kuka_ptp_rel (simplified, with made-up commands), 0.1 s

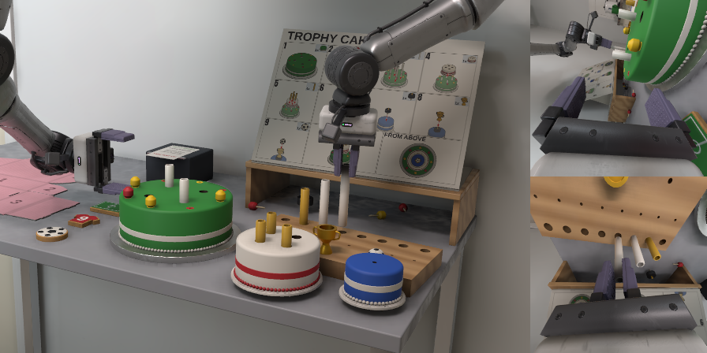R joints -45 55 -64 122 -33 -65 118, -101 -261 155, 11 -6 -99, 47 88 0, 14. L joints -2 21 -40 67 103 -96 -37, 148 96 110, -64 -77 0, 0 0 -100, 94. Torso joints 610. Base. Camera -1219 235 465, 92 -29 -26, -29 -96 4

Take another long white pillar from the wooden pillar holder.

R: PTP_REL {A1 0.38, A2 -0.12, A3 -1.44, A4 -0.87, A5 -3.35, A6 -1.04, A7 -4.67}
R: GRIP(9.5)
